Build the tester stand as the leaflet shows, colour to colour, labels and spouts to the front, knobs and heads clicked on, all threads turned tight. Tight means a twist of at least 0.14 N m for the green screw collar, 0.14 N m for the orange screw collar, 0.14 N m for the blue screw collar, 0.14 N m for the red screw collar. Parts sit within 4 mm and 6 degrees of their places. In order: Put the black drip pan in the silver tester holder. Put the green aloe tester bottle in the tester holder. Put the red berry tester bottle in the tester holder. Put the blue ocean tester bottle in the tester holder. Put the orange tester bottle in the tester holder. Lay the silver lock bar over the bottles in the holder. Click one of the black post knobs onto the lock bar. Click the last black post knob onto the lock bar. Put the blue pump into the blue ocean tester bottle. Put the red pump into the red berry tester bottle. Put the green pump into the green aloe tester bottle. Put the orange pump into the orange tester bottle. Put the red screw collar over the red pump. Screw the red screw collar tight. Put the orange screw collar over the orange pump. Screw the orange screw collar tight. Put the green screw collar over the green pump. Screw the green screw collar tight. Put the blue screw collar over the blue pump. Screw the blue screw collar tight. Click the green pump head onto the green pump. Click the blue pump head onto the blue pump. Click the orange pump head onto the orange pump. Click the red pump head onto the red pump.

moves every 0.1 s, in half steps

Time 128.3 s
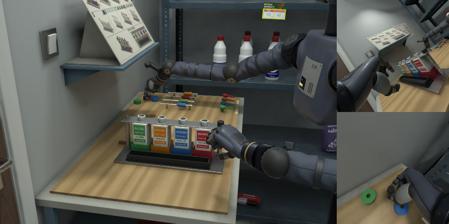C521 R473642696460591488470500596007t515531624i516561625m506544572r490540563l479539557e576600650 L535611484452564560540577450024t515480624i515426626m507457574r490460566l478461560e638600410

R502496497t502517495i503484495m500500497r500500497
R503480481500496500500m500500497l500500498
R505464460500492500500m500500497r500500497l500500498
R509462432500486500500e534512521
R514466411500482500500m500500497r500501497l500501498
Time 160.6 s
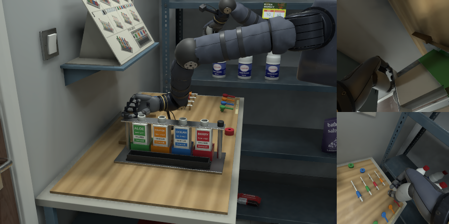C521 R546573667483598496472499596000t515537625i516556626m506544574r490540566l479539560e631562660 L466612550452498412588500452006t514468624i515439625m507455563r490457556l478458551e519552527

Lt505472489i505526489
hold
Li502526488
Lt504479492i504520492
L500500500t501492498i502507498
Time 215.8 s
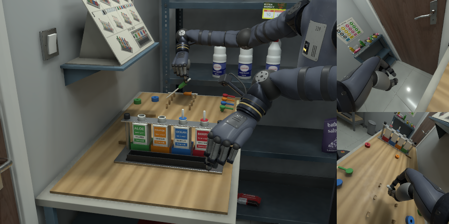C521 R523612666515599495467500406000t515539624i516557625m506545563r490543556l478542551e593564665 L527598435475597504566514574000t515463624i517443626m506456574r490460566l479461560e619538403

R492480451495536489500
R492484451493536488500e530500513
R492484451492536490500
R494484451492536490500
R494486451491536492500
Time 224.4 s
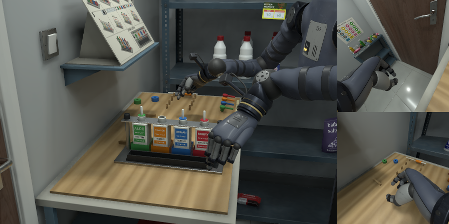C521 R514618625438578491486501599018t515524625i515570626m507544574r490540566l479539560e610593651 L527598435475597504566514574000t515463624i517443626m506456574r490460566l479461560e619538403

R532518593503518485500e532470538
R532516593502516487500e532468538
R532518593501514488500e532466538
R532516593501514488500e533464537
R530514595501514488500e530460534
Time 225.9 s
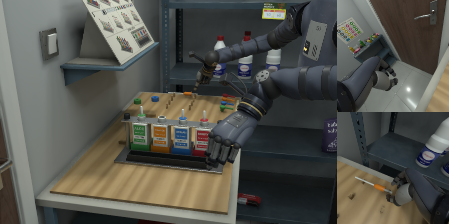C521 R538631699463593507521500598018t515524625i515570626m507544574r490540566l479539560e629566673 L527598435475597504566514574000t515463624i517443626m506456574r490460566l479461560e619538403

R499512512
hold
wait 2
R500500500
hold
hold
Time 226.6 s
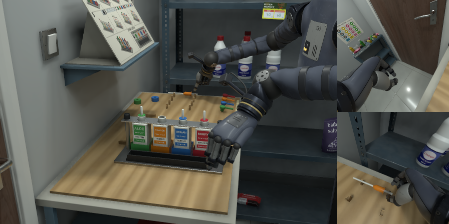C521 R537632699464593508521500598018t515524625i515570626m507544574r490540566l479539560e628568672 L527598435475597504566514574000t515463624i517443626m506456574r490460566l479461560e619538403

R497516501t500507500i500494500
R492530502501500503500
R489532502i500494500
R490526501t500506500i501493500
R494516501t500506500i501494500
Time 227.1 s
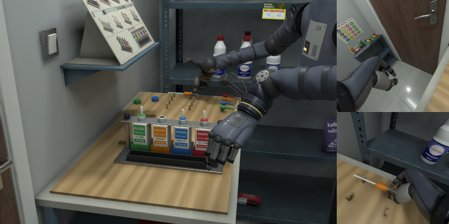C521 R535639700463592508521500598005t515533625i516561626m507544574r490540566l479539560e626573670 L527598435475597504566514574000t515463624i517443626m506456574r490460566l479461560e619538403

R499508502i501493500
Rt499506500i500494500
R500500500t499501499i500494499
Rt500503499i501494499
Rt500507498i501494498m500500499r500500499
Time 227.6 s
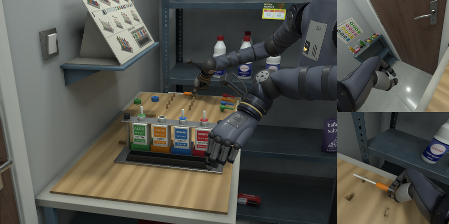C521 R535640700463592508521500598000t515535625i516555626m507544574r490540566l479539560e626574669 L527598435475597504566514574000t515463624i517443626m506456574r490460566l479461560e619538403

Rt501512496i501492497m500500497r500500497l500500497
Rt500509497i500496498
Rm500500497r500500497
Rt500507498m500500497r500500497l501501498
Rm500500497l501501498
hold
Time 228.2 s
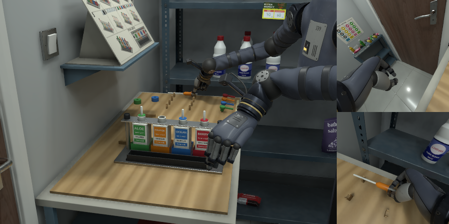C521 R535640700463592508521500598000t515536624i516555625m507544570r490540561l479540556e626574669 L527598435475597504566514574000t515463624i517443626m506456574r490460566l479461560e619538403

Rm500500498r500501498l500501498
hold
hold
hold
hold
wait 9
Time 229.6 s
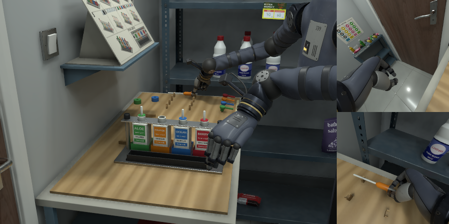C521 R535640700463592508521500598000t515536625i516555625m507544568r490541559l479541554e626574669 L527598435475597504566514574000t515463624i517443626m506456574r490460566l479461560e619538403

hold
hold
hold
hold
hold
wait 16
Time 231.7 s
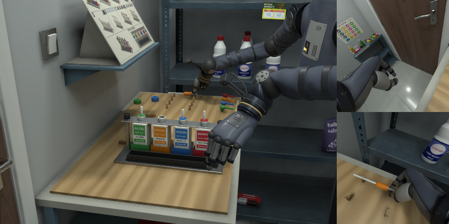C521 R535640700463592508521500598000t515536625i516555625m507544568r490541559l479541554e626574669 L527598435475597504566514574000t515463624i517443626m506456574r490460566l479461560e619538403

hold
hold
hold
R502492501499500494500
R503484499497500486500
R503474499496500478500i501494498m500500499
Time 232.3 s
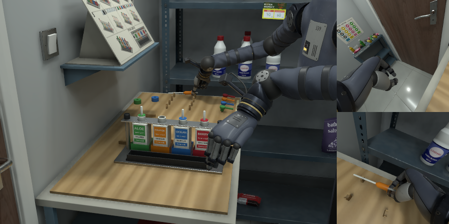C521 R535638700469595507522500598000t516537625i516555625m507544568r490541559l479541554e624573669 L527598435475597504566514574000t515463624i517443626m506456574r490460566l479461560e619538403

R500468500494500472500t499506498
R497464501492500468500
R497464501492500466500
R493464500492498466500
R488464499492498466500 L501500498
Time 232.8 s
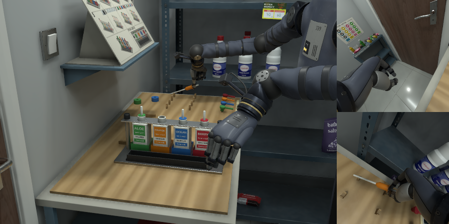C521 R536628700500600500521500598000t515537624i516555625m507544567r490541559l479541554e613571669 L527598435475597504566514574000t515463624i517443626m506456574r490460566l479461560e619538403

R487464501493500464500
R486464503493500464500
R483464503493500464500
R481464504495498468500
R481462499497492483500 L499500502
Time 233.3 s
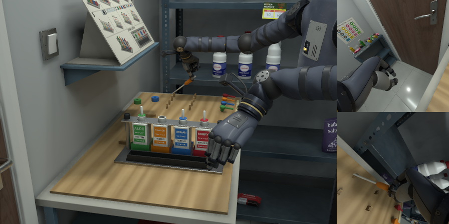C521 R532618700531595494520500598000t515537624i516555625m507544567r490541559l479541554e593569663 L527598434475597504566514574000t515463624i517443626m506456574r490460566l479461560e620538403

R484462494499486497500
R493470478502478508500
R498480460503472517500e554492531
R502484446501470520500t502506499
R503486435499468519500t502508498i501493497
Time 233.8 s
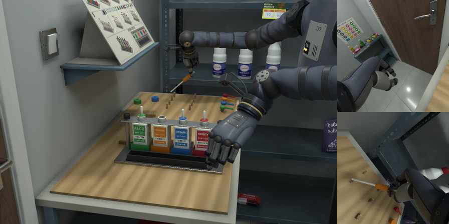C521 R531611691520598502496499600000t515537625i516555625m507544567r490541559l479541554e601566668 L527598435475597504566514574000t515463624i517443626m506456574r490460566l479461560e619538403

R503486427498468518500t502509498i501491497m500500498r499501499l500500499
R505488424495470518500t502510497i502490497m500500497r499501498l500501498
R507492425495470518500t502511497
R507494428493470517500t501512496i502488496m500501498r500501498
R509494429492470516500r500501498l500500499
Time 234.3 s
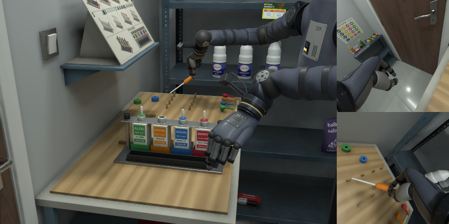C521 R531609670503600502467499594000t515537625i516555626m507545564r490542557l478542552e614562673 L527598435475597504566514574000t515463624i517443626m506456574r490460566l479461560e619538403

R509494429492470516500t501510497i501490496m500501499
R506494430492468516500t502511497i502489496
R504494428490468515500t502511496i502488495e523458516
R504490428489470517500t502512496
R503486427487470516500
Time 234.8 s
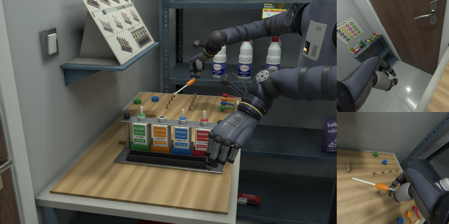C521 R533607650489599492441499581000t515537624i516554625m507545563r490543556l478542551e621552677 L527598435475597504566514574000t515463624i517443626m506456574r490460566l479461560e619538403

R499482425487468513500
R497478426487468513500
R494476429487470513500t502510497i502490497
R492476432485470512500t502511496i502489496
R492482444485470512500t502512496
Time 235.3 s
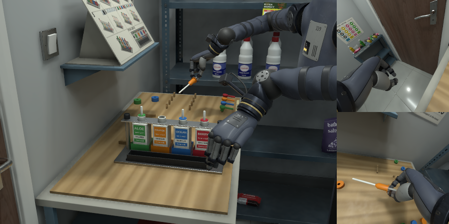C521 R531600630482595476420500560000t515538624i517555626m507545563r490543556l478542551e622546678 L527598435475597504566514574000t515463624i517443626m506456574r490460566l479461560e619538403

R493492460486472510500
R497502476488478507500
R498506489492486504500e491432503
R498504496496492502500e488458499
Rt501508498i501492497e496482499
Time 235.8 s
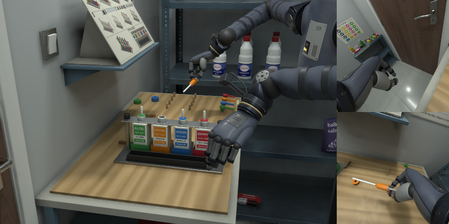C521 R531601625482592466412500547000t515538624i516555626m507545563r490543556l478542551e621532679 L527598435475597504566514574000t515463624i517443626m506456574r490460566l479461560e619538403

Rt501505499i501495498m500499501r500500501e500496500
Rm500499502r500499502l501500501
Rl501499502
Rm500499502r500499502 B500500502
B500500511
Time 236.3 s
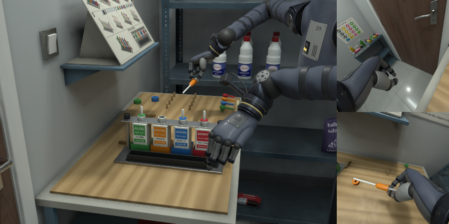C521 R530601624482592466411500546000t515537625i517555625m507544565r490542558l479541553e620532679 L528598434475597504566514574000t515463624i517443626m506456574r490460566l479461560e619538403

B500500527
R499500497 L502500497 B500500543
B500500555
B500500560
L501500498 B500500558
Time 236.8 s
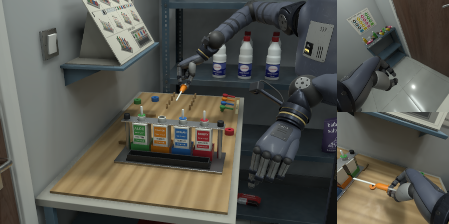C521 R517601601489592463404500529000t515537625i517555625m507544566r490542559l479541553e599534673 L550598413475597499551514585000t515463624i517443626m506456574r490460566l479461560e643538400

R500500500 B500500549
Re502498501 B500500535
R501500503e498486499 B500500516
R501500503e496478499 L498498503
Re497484501 L498500503
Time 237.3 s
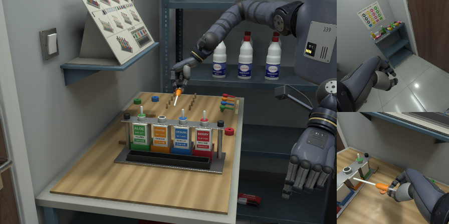C521 R512601590492592463402500521000t515537625i517555625m507544566r490542559l479541553e584532666 L561598406475597497544514589000t515463624i517443626m506456574r490460566l479461560e659537401

Re500496500
Re501500503
Re503494499
R502500501e503498499
Re502498501
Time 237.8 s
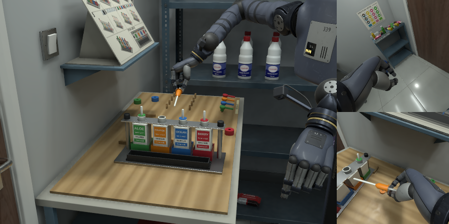C521 R513601590492592463402500521000t515537625i517555625m507544566r490542559l479541553e584532667 L561598406475597497544514589000t515463624i517443626m506456574r490460566l479461560e658537401

hold
hold
R498494496506492499500e511546505 L500500500
R495488489513482499500
R496486485517476497500
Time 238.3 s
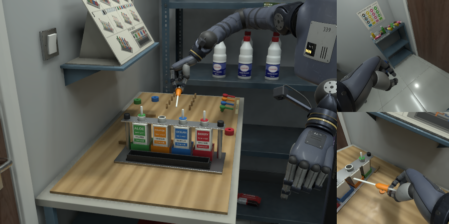C521 R512599589496595468401500513000t515537625i517555625m507544566r490542559l479541553e586542667 L561598406475597497544514589000t515463624i517443626m506456574r490460566l479461560e658538400

R494486479518472498500
R492488476520470499500
R492488476521468502500
R492486476521468502500
R494486477519470503500
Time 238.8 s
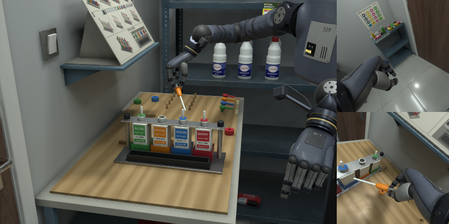C521 R510596583502599486401500483000t515537625i517555625m507544566r490542559l479541553e580557661 L561598406475597497544514589000t515463624i517443626m506456574r490460566l479461560e658538401

R495486475520470506500
R494488477520470506500
R494488477520470506500
R495488475519470508500
R495486475518470509500
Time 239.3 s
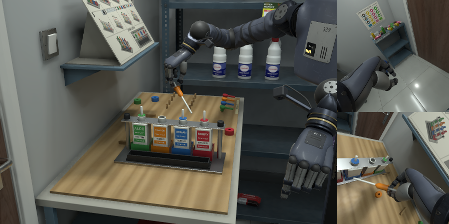C521 R509592577497600505410499456000t515537625i517555625m507544566r490542559l479541553e572563654 L561598406475597497544514589000t515463624i517443626m506456574r490460566l479461560e658538400

R495486475518470509500
R495488475518472509500t502506498m500500501l500500501
R495488475517472511500
R496486473516470513500
R496486473514470514500
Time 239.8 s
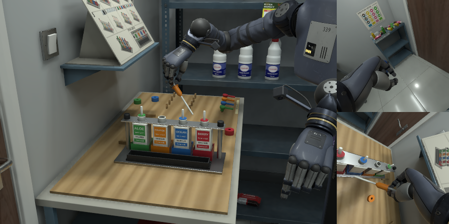C521 R507588570483597519426500432000t516537625i517555625m507544567r490542559l478541554e565565648 L561598406475597497544514589000t515463624i517443626m506456574r490460566l479461560e658538401

R496486473513470513500
R494486472512470515500
R494486472512470515500
R493486474511470517500
R493486474511470517500
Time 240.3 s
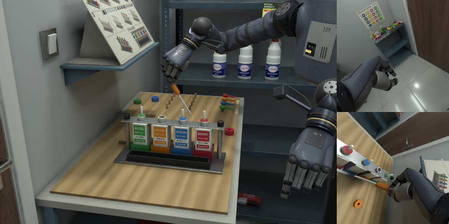C521 R504585563463590522449500414000t516537625i517555625m507544567r490542559l478541554e561565644 L561598406475597497544514589000t515463624i517443626m506456574r490460566l479461560e658538400

R494484472509470518500
R496484473508470520500
R495486475507470519500
R494484477507470519500
R494484477504470519500i500494498
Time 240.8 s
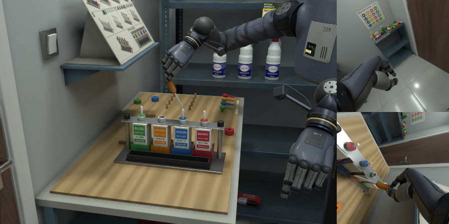C521 R502580555441580515475500403000t516537625i517555625m507544567r490542559l478541554e560565643 L561598406475597497544514589000t515463624i517443626m506456574r490460566l479461560e658538400

R496484478504470519500t501507498i501492498m500500499l501500499
R496484478504470519500t501508497i501491497m500501498r500501499
R494484477501470520500t501509497i502490496r500501498l500501498
R493484478498470521500t500508498i501492497m500501498
R494486479498470521500t500510497i501491497m500500498r500501498
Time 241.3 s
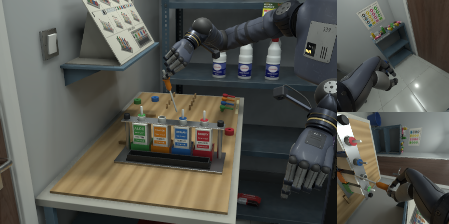C521 R500575548425567497504499400000t516537624i516554625m507545565r490542557l478541552e560563644 L561598406475597497544514589000t515463624i517443626m506456574r490460566l479461560e658538400

R495486482498470521500t501511497i502490497l500500499
R496488485497470519500t501512496i502488496
R497492486497470519500
R496494488496470521500t501508498i501491497
R497496491494470520500t501505499i501495498
